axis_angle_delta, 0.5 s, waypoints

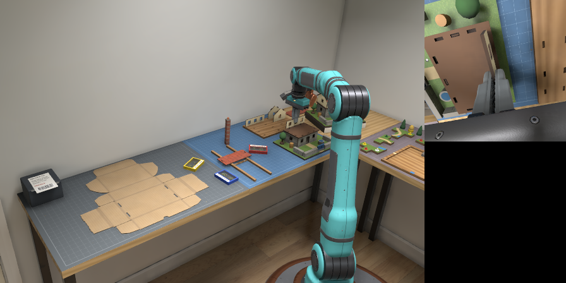R 626 -363 105, 0 0 -100, 100 0 0, 3. Base. Camera -554 1078 942, 69 -55 -47, -61 -79 3

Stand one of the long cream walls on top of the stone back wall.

position: 0.0 0.0 -0.8; rotation: 0.23 0.00 -0.97 0.5; gripper: 0.0
base: 0.0 0.0 0.0
